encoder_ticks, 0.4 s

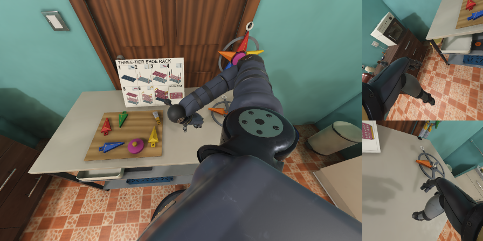R joints 80 72 -114 134 -123 106 -9, 303 -384 78, 0 0 -100, -23 -97 0, 71, tips 15 3 125, 24 90 126, 6 90 125, -10 41 66, -21 39 59. L joints -26 43 43 144 57 -91 15, 333 382 189, 0 0 -100, -100 0 0, 96, tips 15 12 123, 21 -106 124, 4 -106 125, -13 -107 122, -28 -104 102. Torso joints 681. Base. Head -49 52. Camera 99 -57 625, 40 -46 -79, -76 -65 0
2953,2873,756,3570,647,3249,1942,71,15,3,125,24,90,126,6,90,125,-10,41,66,-21,39,59,1753,2537,2540,3684,2695,1016,2216,96,15,12,123,21,-106,124,4,-106,125,-13,-107,122,-28,-104,102,681,0,0,2048,1486,2643

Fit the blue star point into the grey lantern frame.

2960,2679,787,3502,648,3266,1879,71,15,3,125,24,90,126,6,90,125,-10,41,66,-21,39,59,1754,2538,2541,3684,2696,1015,2216,96,15,12,123,21,-106,124,4,-106,125,-13,-107,122,-28,-104,102,681,0,0,2048,1486,2644
